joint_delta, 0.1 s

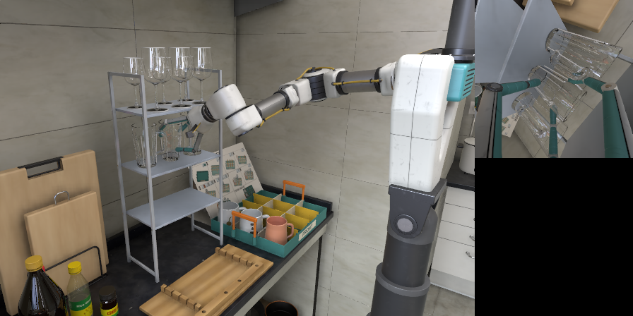R joints 83 12 -102 98 22 -84 100, 732 87 452, 86 -4 -52, 51 -3 86, 71, tips 0 -39 198, 38 20 199, -40 21 199. Torso joints 548. Base. Camera -143 823 746, 60 -74 -31, -77 -63 1

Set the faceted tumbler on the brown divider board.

R499500498498498501501485t500513498i459486489m542483489 B500500500
